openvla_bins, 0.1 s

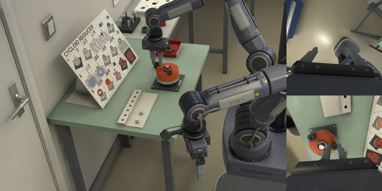R 63 -152 1962, 10 79 61, -92 -16 36, 23. L 159 206 1331, 9 79 61, -19 -59 79, 110. Base. Camera 1186, -9 -79 -61

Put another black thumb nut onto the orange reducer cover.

128 129 128 128 128 129 0 128 128 128 128 128 128 255 128 128 128
